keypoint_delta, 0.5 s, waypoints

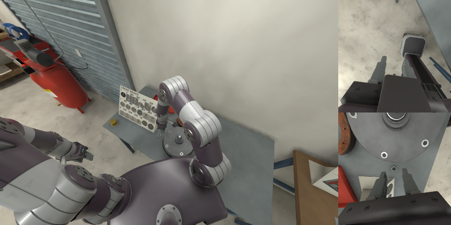R -40 757 399, 1 100 0, -27 0 -96, 38. L -429 610 151, 0 100 1, 98 0 19, 40. Base. Camera 928, 0 81 59, 100 0 0

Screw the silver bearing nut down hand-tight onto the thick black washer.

R454621525482500507512501494 L500500500 B500500500
